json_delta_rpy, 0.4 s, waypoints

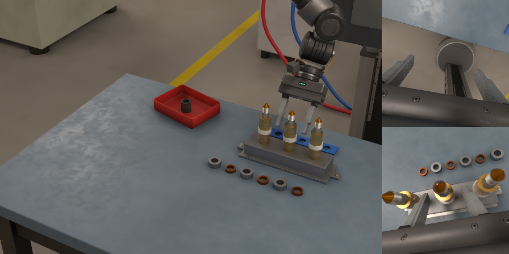R 538 -129 959, 64 -2 -77, -3 -100 0, 59. L 347 215 1117, 0 0 -100, 0 -100 0, 110. Base. Camera 1846 272 1851, -74 -39 -55, -46 89 -1

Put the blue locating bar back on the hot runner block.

{"right": {"position": {"x": -39.3, "y": 2.3, "z": -7.8}, "rotation": {"roll": -11.1, "pitch": 13.0, "yaw": 19.0}}, "left": {"position": {"x": -0.3, "y": 0.2, "z": 0.0}}}
